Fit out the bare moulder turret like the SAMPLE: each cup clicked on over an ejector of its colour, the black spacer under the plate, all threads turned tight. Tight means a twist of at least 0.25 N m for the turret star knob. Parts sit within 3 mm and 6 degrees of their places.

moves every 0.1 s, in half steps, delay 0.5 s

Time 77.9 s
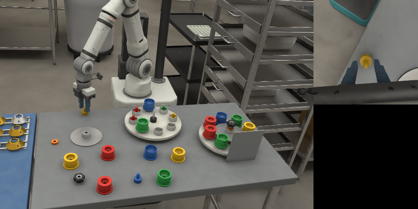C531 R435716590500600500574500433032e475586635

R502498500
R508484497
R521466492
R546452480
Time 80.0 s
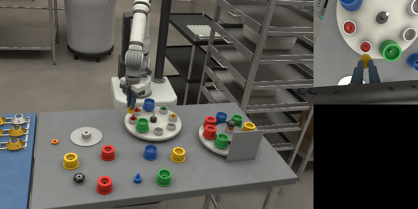C531 R496691564499600500574501433011e496582642

R538546483
R517536491
R504520498
hold
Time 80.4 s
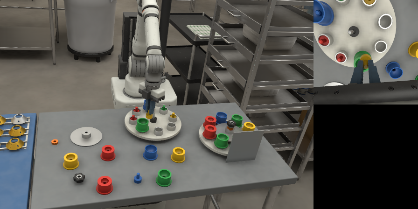C531 R517692556499600500574501433011e501585631

hold
hold
R500504500
R500510498
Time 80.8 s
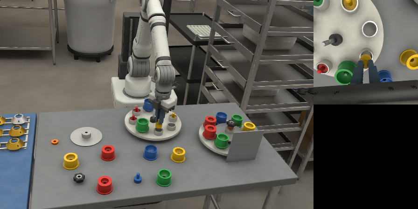C531 R524701553500600500574500433011e504587625

R500522498
R500530498
R500532500
R500528500
R500514500
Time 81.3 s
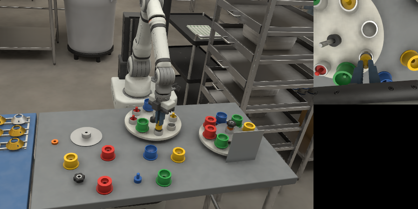C531 R524702553500600500574500433011e504587624

hold
hold
hold
R500500500500500500540
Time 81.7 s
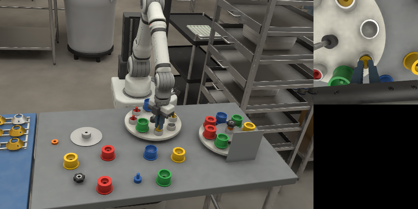C531 R524707553500600500574500433011e505588622

R500498500500500500540
R500498500500500500540
R500496500500500500533
R500494500
R500488500
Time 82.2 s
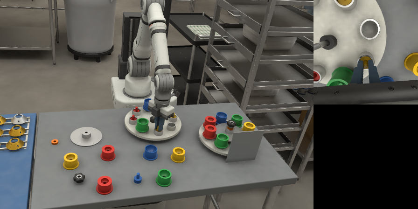C531 R524708553500600500574500433011e505589621

R500476500
R498466498
R494462479
R488468457
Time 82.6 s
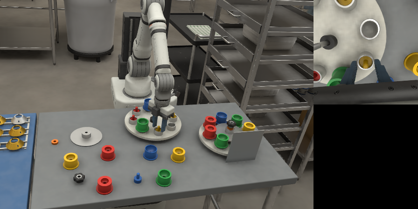C531 R524708553500600500574500433048e505589621

R479478426
R472488405
R469496393
R470502389
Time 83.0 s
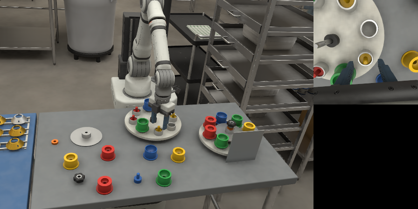C531 R524703552500600500574500433054e505588623

R470506391
R468510391
R468514391
R470516391
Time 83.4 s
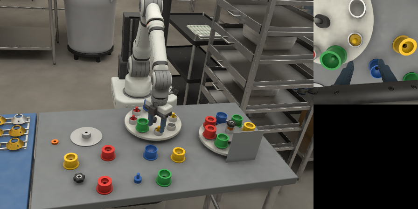C531 R519699534500600501574500433054e504592612

R471520393
R471522397
R472528407
R479530424
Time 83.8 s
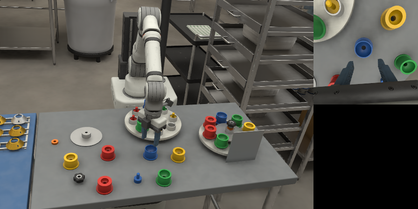C531 R514700515500600501574500433054e503600600

R487528449
R493522471
R497514490
hold
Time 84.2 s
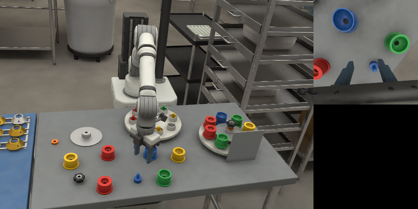C531 R507705491500600501574501433054e500618579

hold
hold
R500512500500500500460
R500526500500500500460
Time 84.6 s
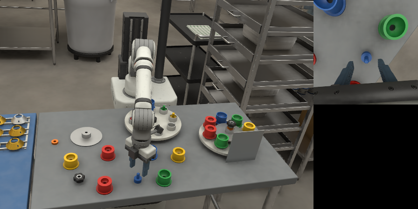C531 R505709484500600501574500433054e500626574

R500532500500500500460
R500526500500500500460
R500514500498500500461
hold
hold
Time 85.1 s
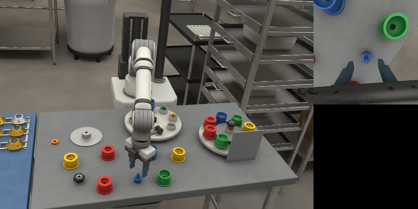C531 R505711484500600500574500433053e500627573

hold
hold
R502496502
R503482508
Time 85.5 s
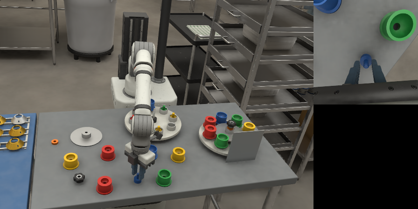C531 R505716484500600500574500433017e500628572

R508466519
R518454544
R530454571
R538456590
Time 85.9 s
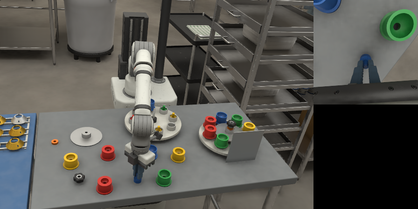C531 R505716484500600500574500433011e500628572

R541462598
R543470600
R541476600
R543478600
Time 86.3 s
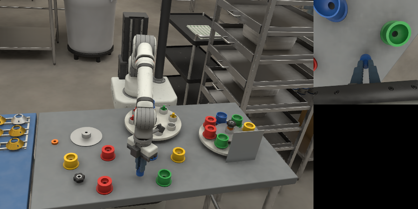C531 R509708492500600499574500433011e501618580

R543480600
R543484602
R543486602
R543488602
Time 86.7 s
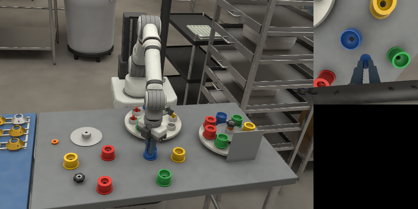C531 R517702512500600499574499433011e504603595

R543490602
R543494600
R543500598
R538506590
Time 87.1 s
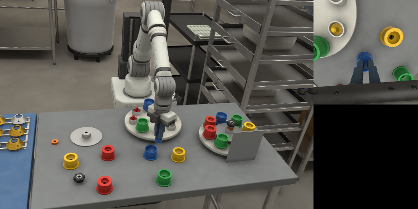C531 R525699532500600499574499433011e506593611

R531512575
R522516550
R513518529
R505512510
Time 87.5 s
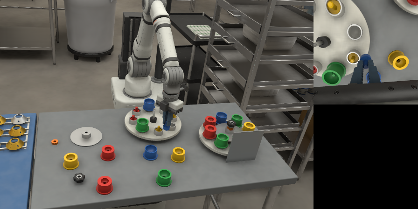C531 R534698552500600499574500433011e507587625

hold
hold
R500504500
R500512498
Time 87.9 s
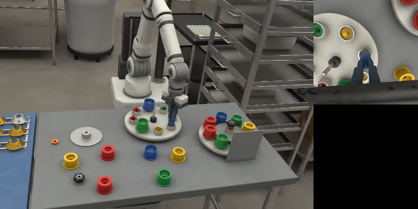C531 R539701564500600499574500433011e507585631

R500524498
R500532498
R500532500
R500524502
R500514502
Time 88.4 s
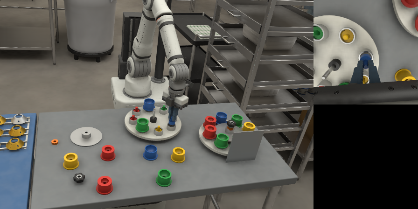C531 R539701564500600500574500433011e508586631

hold
hold
R500500500502500500540
R500500498500500500540
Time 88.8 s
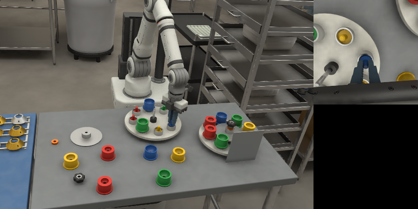C531 R539708564500600500574500433011e509587627

R500498498500500500540
R500496500500500500540
R500492500500500500540
R500490500500500500540
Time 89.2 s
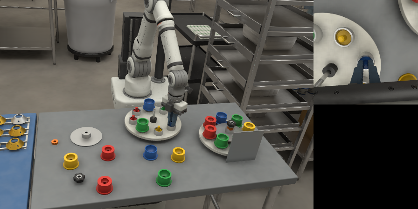C531 R539708564500600500574500433011e510587626

R500478500500500500540
R500468498500500500536
R501464484
R505470466
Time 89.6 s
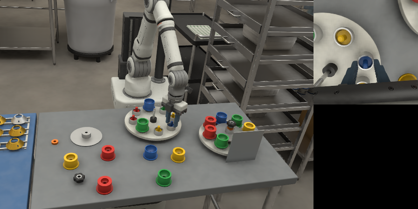C531 R539708564500600500574500433040e510587626

R510482437
R514494413
R515506399
R515514395
